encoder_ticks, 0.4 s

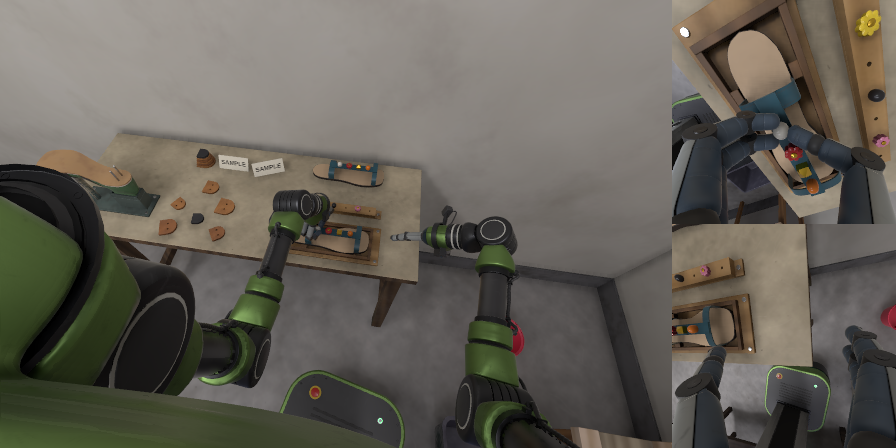R joints -5 11 83 57 -86 79, 572 -45 113, 23 31 -92, 20 -94 -26, 126, tips 0 -75 146, 12 74 147, -12 74 147. L joints 8 2 91 21 -56 147, 544 252 59, 3 -1 -100, 95 -31 4, 7, tips 0 12 129, 12 -13 130, -12 -11 130. Torso joints 712. Camera 97 25 922, 48 18 -86, 36 -93 0
1990,2178,2990,2695,1075,2942,126,0,-75,146,12,74,147,-12,74,147,2142,2065,3088,2289,1413,3725,7,0,12,129,12,-13,130,-12,-11,130,712

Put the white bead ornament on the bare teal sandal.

1990,2178,2990,2695,1075,2943,126,0,-75,146,12,74,147,-12,74,147,2141,2065,3089,2289,1412,3726,5,0,12,130,12,-12,130,-12,-10,129,712
